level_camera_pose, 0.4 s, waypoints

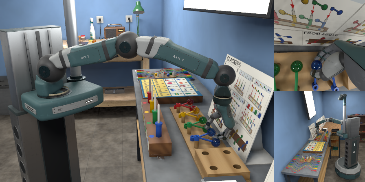R 280 496 955, -47 80 37, 62 60 -50, 28, tips 15 24 124, 24 66 126, 6 67 125. Base. Camera 541, -1 32 95, 100 2 0
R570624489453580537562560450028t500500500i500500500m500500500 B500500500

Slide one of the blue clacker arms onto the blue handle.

R568615489450580533567560456012t503527492i498485496m500488495
